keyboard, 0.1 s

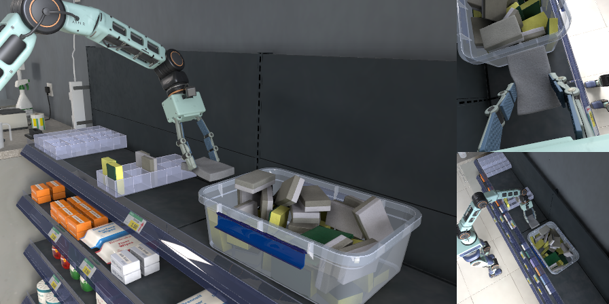R -69 308 1025, 34 87 -36, -73 1 -68, 67. Camera 480, 0 27 96, 100 -1 0

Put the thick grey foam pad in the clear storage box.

> d10 r17 s14 x1
